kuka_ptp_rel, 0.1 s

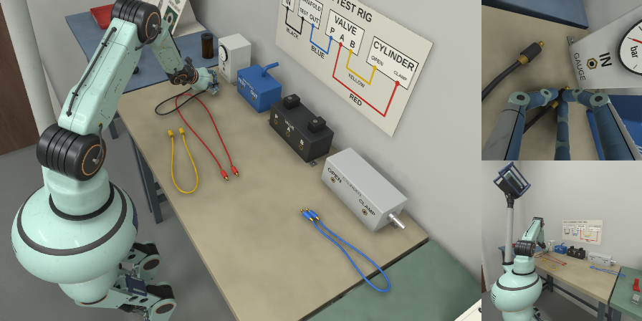R joints -44 48 97 40 -27 32, 526 452 18, 69 34 -63, 66 -65 38, 11, tips 0 -15 145, 8 5 142, -12 9 145. Torso joints 280. Base. Camera 62 -747 924, 31 61 -73, 90 -43 2

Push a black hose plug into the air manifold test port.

PTP_REL {A1 -0.35, A2 0.08, A3 1.25, A4 -2.20, A5 -3.81, A6 2.42}
GRIP(0.0)
SET_index({index_x 1.7, index_y 1.2, index_z 1.7})
SET_middle({middle_x -1.8, middle_y 0.4, middle_z 1.4})
